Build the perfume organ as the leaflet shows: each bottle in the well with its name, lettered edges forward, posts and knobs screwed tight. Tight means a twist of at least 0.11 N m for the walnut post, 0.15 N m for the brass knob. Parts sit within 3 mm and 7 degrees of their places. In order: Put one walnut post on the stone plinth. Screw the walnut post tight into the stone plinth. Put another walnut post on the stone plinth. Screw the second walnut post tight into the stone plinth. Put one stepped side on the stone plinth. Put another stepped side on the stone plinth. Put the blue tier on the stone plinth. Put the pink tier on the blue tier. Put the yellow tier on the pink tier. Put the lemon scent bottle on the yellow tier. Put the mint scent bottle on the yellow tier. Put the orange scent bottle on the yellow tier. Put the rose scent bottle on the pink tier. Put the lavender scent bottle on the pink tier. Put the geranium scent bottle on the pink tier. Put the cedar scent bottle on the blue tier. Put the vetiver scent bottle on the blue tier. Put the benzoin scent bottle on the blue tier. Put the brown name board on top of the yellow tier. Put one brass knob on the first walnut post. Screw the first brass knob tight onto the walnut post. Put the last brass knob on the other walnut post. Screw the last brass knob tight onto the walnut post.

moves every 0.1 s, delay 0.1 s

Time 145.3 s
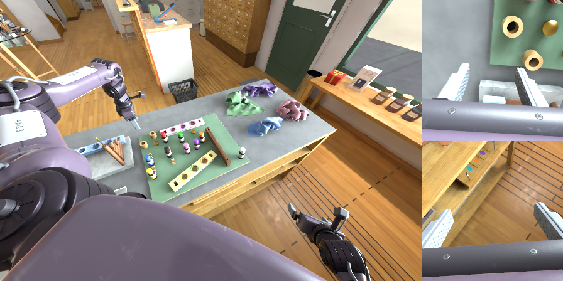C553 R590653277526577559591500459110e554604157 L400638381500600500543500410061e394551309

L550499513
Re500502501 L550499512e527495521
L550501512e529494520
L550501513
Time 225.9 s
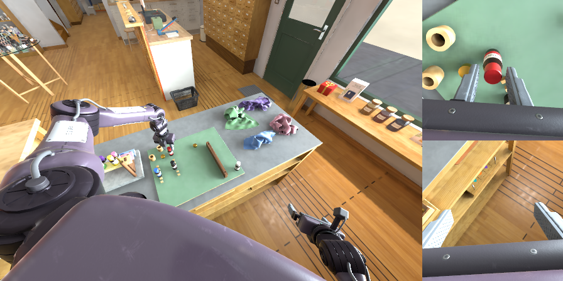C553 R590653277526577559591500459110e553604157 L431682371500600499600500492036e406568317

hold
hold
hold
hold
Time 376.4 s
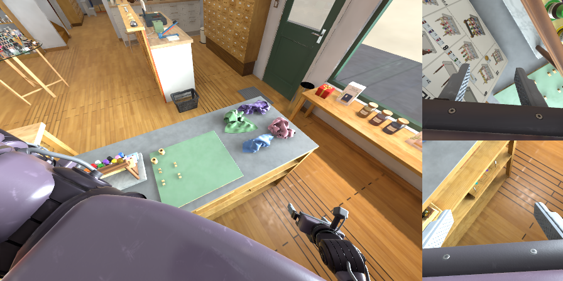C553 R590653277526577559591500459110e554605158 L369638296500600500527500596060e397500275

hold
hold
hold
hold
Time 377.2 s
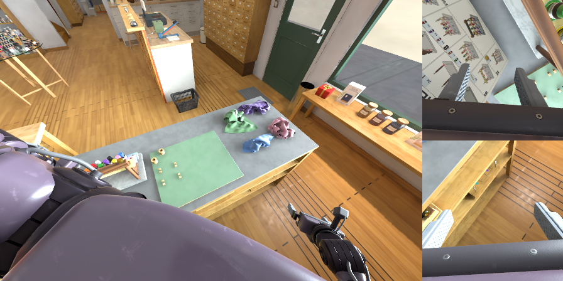C553 R590653277526577559591500459110e554605158 L369638296500600500527500596060e397500275

hold
hold
hold
hold
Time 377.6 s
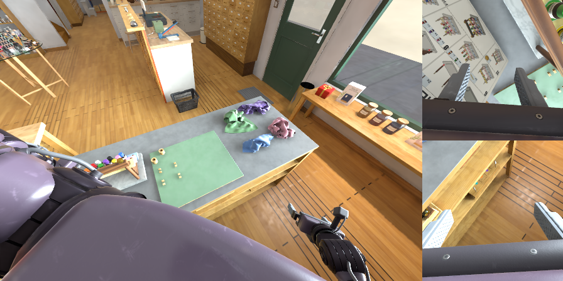C553 R590653277526577559591500459110e554605158 L369638296500600500527500596060e397500275

done
